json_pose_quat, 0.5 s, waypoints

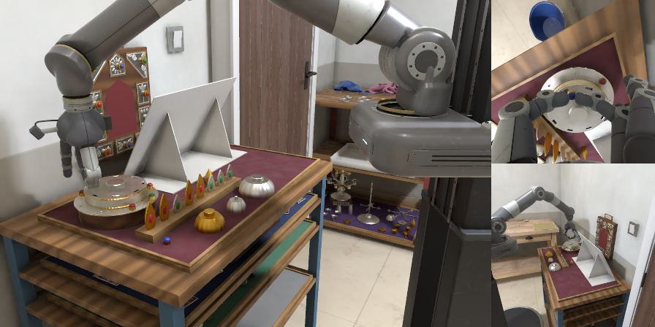R 758 -38 114, 2 -5 -100, 53 -85 6, 8, tips 0 -18 158, 30 96 176, 0 13 160, -30 95 176. Base. Camera 380 871 486, 2 -94 -34, -100 -2 0
{"arm": {"position": [0.758, -0.038, 0.114], "rotation": [0.029, 0.961, 0.276, 0.003], "gripper": 0.008, "thumb": [0.000, -0.018, 0.158], "index": [0.030, 0.096, 0.176], "middle": [0.000, 0.013, 0.160], "ring": [-0.030, 0.095, 0.176]}, "base": [0.000, 0.000, 0.000]}

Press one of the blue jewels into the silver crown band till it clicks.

{"arm": {"position": [0.784, -0.032, 0.090], "rotation": [0.029, 0.941, 0.336, 0.010], "gripper": 0.000, "thumb": [0.000, -0.012, 0.155], "index": [0.030, 0.095, 0.176], "middle": [0.000, 0.004, 0.155]}}
